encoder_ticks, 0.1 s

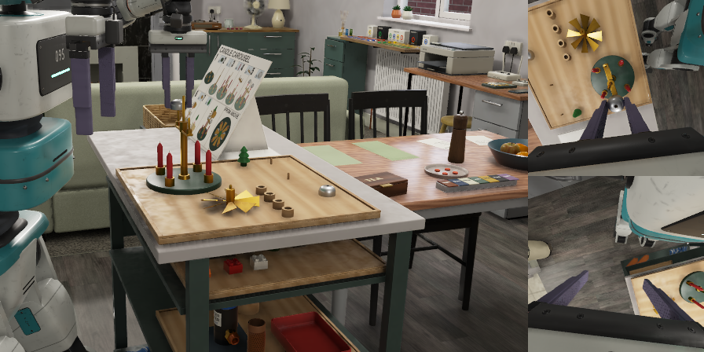R joints -34 134 75 129 -43 88 -102, 259 -160 1124, 0 0 -100, 0 100 0, 128. L joints 137 76 -113 127 -67 102 -22, 315 320 1062, 0 0 -100, -96 -28 0, 39. Torso joints 364. Camera 568 -1217 1357, -3 96 -29, 100 4 3
1665,3574,2906,3521,1553,3052,884,128,3607,2913,767,3496,1284,3207,1796,39,364

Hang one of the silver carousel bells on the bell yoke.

1665,3574,2906,3521,1553,3052,884,128,3594,2921,763,3506,1269,3196,1796,35,364
